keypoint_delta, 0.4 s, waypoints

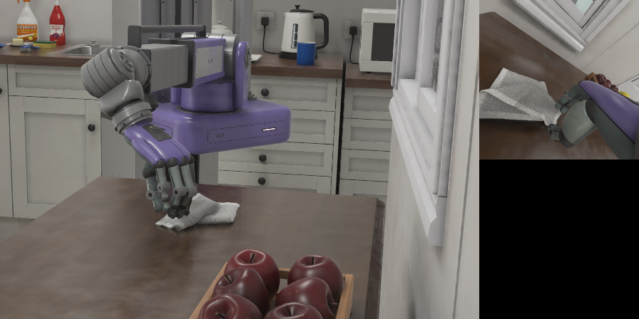R -98 362 1201, 2 100 -3, 84 -3 -54, 32, tips 15 24 122, 21 71 123, 4 71 123, -13 71 119, -28 73 108. Camera 1299, 1 23 97, 100 -3 0

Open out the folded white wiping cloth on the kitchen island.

R502514498t500500500i500500500m499500500r500499500l500500500
